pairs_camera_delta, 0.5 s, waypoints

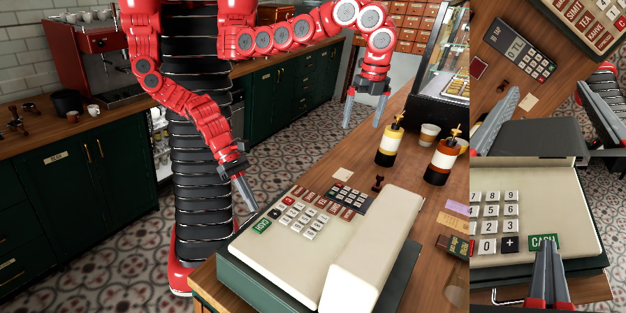R 50 134 788, 45 89 -11, -78 33 -54, 0. L 365 -97 853, -1 84 54, -100 3 -7, 80. Camera 1642, 1 -85 -53

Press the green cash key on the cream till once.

R: position x=+22 y=+38 z=+3 rotation rx=+0.2 ry=+0.1 rz=-0.1 | L: position x=+0 y=+0 z=+0 rotation rx=-0.1 ry=+0.0 rz=-0.1
